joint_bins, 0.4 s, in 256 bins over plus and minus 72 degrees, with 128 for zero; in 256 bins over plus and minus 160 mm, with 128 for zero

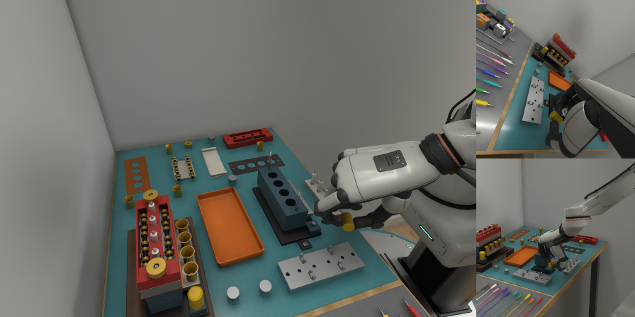R joints -39 -12 137 -69 56 69, 453 143 54, 3 -19 -98, 97 -22 8, 7, tips 25 46 154, 25 84 156, 9 64 89, -14 61 79, -31 59 72. Torso joints 415. Base. Camera 713 451 462, -13 -80 -59, -99 15 1

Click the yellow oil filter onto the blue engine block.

124 134 112 127 176 134 0 128 132 126 129 125 126 128 128 128 128 128 128 128 128 128 128 128 128 128
